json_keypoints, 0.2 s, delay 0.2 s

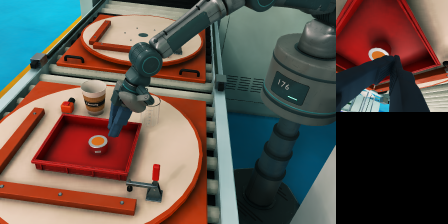R 855 -174 148, 39 -7 -92, 17 98 0, 0. Camera 1185 420 738, -54 -59 -60, -77 63 8
{"arm": {"points": [807.2, -165.2, 258.4, 852.8, -183.5, 148.5, 856.3, -163.8, 148.4]}}

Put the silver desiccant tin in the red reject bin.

{"arm": {"points": [778.8, -159.7, 320.5, 817.9, -216.2, 210.7, 834.8, -120.0, 210.7]}}
